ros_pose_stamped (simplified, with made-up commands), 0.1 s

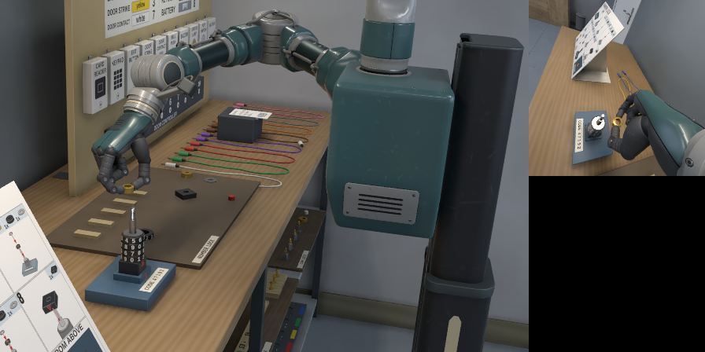R 453 -8 162, -19 15 -97, 53 85 2, 6, tips 17 32 106, 18 61 108, 7 45 63, -10 43 56, -22 42 51. Base. Camera 16 1088 605, 17 -93 -32, -98 -20 6
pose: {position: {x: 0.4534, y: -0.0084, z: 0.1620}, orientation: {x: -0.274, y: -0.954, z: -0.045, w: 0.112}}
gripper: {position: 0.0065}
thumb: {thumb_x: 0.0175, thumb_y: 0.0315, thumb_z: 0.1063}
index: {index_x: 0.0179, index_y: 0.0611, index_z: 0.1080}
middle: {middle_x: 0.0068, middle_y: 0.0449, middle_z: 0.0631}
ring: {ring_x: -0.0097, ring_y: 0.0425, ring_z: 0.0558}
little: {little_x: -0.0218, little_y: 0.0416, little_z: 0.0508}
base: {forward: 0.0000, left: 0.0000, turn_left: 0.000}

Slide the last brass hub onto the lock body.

pose: {position: {x: 0.4446, y: 0.0038, z: 0.1583}, orientation: {x: -0.193, y: -0.974, z: -0.037, w: 0.114}}
gripper: {position: 0.0000}
thumb: {thumb_x: 0.0181, thumb_y: 0.0349, thumb_z: 0.1037}
index: {index_x: 0.0190, index_y: 0.0538, index_z: 0.1045}
ring: {ring_x: -0.0098, ring_y: 0.0423, ring_z: 0.0559}
little: {little_x: -0.0214, little_y: 0.0413, little_z: 0.0512}
base: {forward: -0.0001, left: -0.0001, turn_left: 0.000}
